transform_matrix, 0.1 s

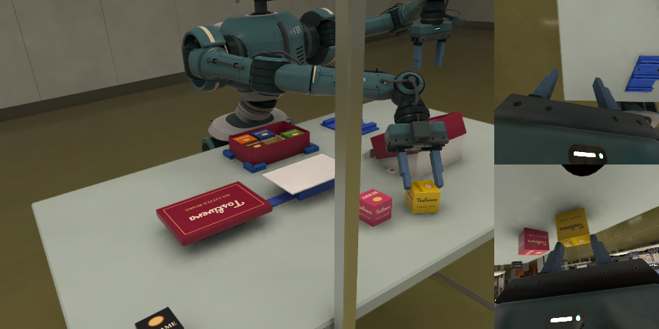R 698 -73 57, 59 -39 -71, 55 83 -1, 49. L 327 399 156, 0 0 -100, -20 -98 0, 66. Base. Camera 1178 -726 469, -80 44 -42, 51 85 -8
right matrix: -0.592 0.552 0.587 0.698 0.387 0.834 -0.393 -0.073 -0.706 -0.006 -0.708 0.057; gripper: 0.049
left matrix: 0.981 -0.196 -0.001 0.327 -0.196 -0.981 -0.001 0.399 0.000 0.001 -1.000 0.156; gripper: 0.066
base: 0.000 0.000 0.000

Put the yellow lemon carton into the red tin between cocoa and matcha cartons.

right matrix: -0.589 0.559 0.583 0.694 0.393 0.829 -0.398 -0.074 -0.706 -0.006 -0.708 0.084; gripper: 0.048
left matrix: 0.981 -0.196 0.000 0.327 -0.196 -0.981 -0.001 0.399 0.000 0.001 -1.000 0.156
